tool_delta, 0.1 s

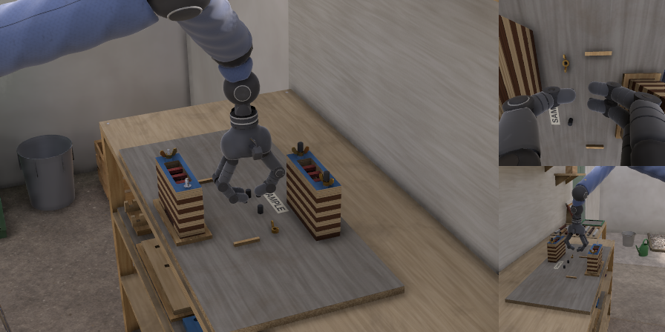R -23 930 1609, 5 100 -1, -96 4 -27, 18, tips 0 -21 159, 15 19 160, -15 20 160. Base. Camera 1025, -1 47 88, 100 3 0

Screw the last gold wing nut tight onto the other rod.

R523474527502501461499t500500500i500500500 B500500500
